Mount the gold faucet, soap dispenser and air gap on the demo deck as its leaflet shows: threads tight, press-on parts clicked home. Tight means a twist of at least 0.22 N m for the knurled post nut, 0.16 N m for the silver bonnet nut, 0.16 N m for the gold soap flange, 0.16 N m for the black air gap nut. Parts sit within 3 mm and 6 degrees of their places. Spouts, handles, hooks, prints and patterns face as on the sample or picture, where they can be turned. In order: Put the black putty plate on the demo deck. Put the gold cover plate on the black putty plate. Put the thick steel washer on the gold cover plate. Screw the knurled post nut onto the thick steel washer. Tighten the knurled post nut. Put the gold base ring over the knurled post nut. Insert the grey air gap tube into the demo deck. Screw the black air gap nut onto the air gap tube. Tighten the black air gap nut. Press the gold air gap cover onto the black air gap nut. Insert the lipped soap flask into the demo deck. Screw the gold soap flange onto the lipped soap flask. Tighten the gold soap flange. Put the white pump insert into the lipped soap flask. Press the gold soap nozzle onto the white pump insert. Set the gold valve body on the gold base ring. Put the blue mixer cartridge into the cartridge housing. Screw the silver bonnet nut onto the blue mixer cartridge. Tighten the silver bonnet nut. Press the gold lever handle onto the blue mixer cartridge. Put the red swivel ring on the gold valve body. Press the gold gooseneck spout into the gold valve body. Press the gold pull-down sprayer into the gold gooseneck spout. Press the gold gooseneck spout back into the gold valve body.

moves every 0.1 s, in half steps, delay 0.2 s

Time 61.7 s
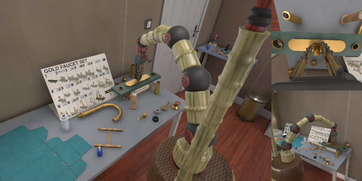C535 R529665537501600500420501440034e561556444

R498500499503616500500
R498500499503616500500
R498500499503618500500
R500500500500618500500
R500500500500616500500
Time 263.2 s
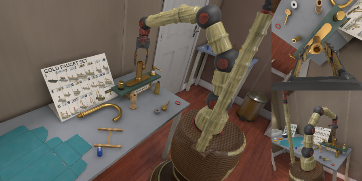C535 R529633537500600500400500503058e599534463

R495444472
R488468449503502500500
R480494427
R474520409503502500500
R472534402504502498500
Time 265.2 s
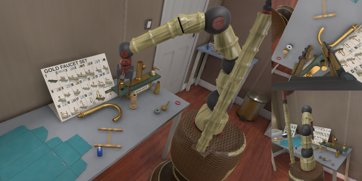C535 R501651453502599512400501508044e592533432

R471536400500502500500
R471536400502502501500
R472536399502502501500
R471534400502500501500
R471534400503500500500
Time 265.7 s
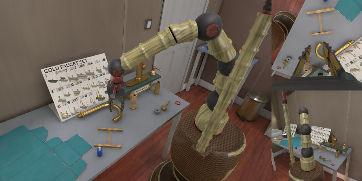C535 R492661428502599515400500509044e581539423

R469534399503502500500
R471534398
R471532403502502501500
R475528411504500501500
R479522425
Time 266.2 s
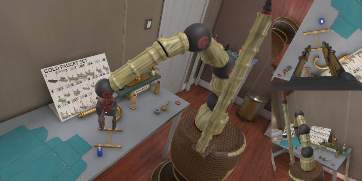C535 R483672399503598519401501510044e568548410

R485518440502502501500
R491512461
R494506476
R499500489
hold
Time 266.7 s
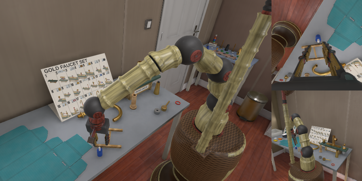C535 R478677386503598521401501511044e562555402

hold
hold
hold
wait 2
R499504502
R496514502
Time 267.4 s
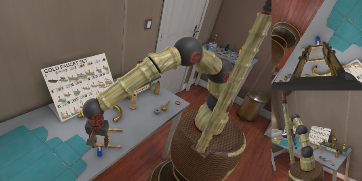C535 R478677385503598521401500511044e562555402

R493532502
R493544502
R499548502
R502542501502500501477
R503526500
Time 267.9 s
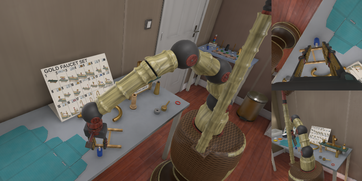C535 R476685386503598521401501511044e558560401

R503514500
R503504500
hold
hold
R503496500500500500483
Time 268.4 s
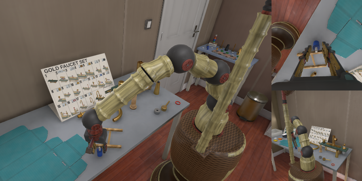C535 R476691386503598521401500511037e557562400

hold
hold
hold
hold
hold
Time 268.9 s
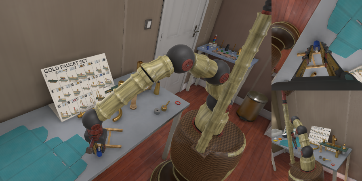C535 R476691386503598521401500511026e557562400

hold
hold
R503484500
R503470503
R508452512496500502500
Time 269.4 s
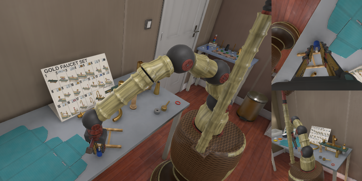C535 R476691386503598521401500511026e557562400

R519446531493502505500
R532446558485506511500
R545452584480508515500
R552460597477510515500
R553466599477510515500
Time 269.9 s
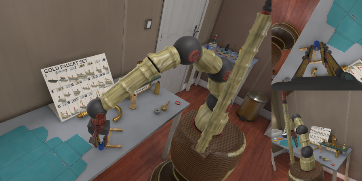C535 R481680394498599514401496514026e569549410

R553474599477510515500
R555474600477510515500
R553474602477510515500
R553472602479510513500
R553472602479510513500
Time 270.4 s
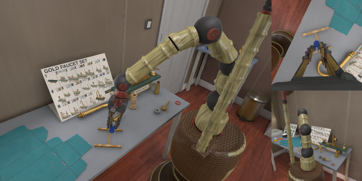C535 R496672422482598492404485525026e590537428

R553472599480508512500
R553470599480508512500
R552468600480508512500
R552468600480510512500
R552470600481510510500
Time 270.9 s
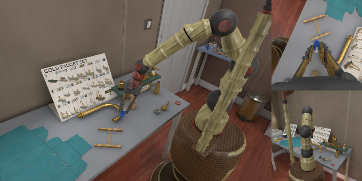C535 R508666445471593476409480535026e607533437

R552472600481508510500
R551472602480508509500
R549472603480508509500
R549474603478508511500
R551476605477508509500
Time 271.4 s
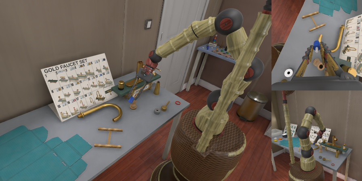C535 R521659471459583463414478547026e613534446

R551478605477508509500
R551480605478508508500
R552484603478508508500
R554484604478508508500
R555484603478506508500
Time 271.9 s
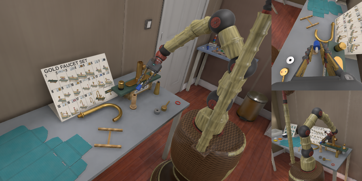C535 R534653497448570451420481558026e613539464

R556484601478504508500
R556484601478504508500
R556484601478504508500
R555486600476506506500
R548486602475506508500
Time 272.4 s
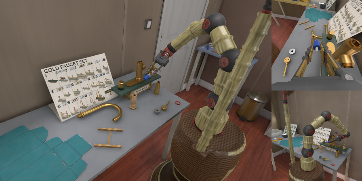C535 R550649526439553441426487566026e616548486

R539488603475504508500
R519490596474504510500
R494494583473504511500
R468498557475504511500
R453502534480504509500
